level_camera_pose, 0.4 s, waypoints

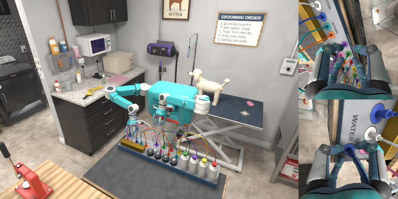R -157 950 1141, -11 94 -32, -88 -24 -42, 34, tips 0 -22 123, 28 0 123, 0 26 122, -20 0 122. L 64 824 1107, -22 95 -21, 4 22 97, 32, tips 0 23 123, 23 0 124, 0 -23 123, -22 0 123. Base. Camera 1923, 0 48 88, 100 1 0
R461737535489594468412476458034t500500500i500500500m500500500r500500500 L516706527478595479504522597032t500500500i500500500m500500500r500500500 B500500500

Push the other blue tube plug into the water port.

R461734537489594468412476458044t500493500m500503501r492500500 L516706527478595479504522597033t500499500r499500500
